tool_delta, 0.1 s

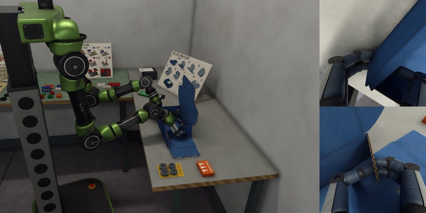R 168 785 1207, 74 62 -24, -32 2 -95, 0, tips 0 -3 125, 12 10 129, -12 12 130. L 8 798 1394, 8 99 13, 72 3 -70, 15, tips 0 26 127, 12 -7 130, -12 -5 128. Base. Camera 1613, 2 46 89, 100 -4 0

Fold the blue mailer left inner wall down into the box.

R486502507500499500500t500511493i500489494m500487493 L499502510500500500486t500491497i500513490m500507496
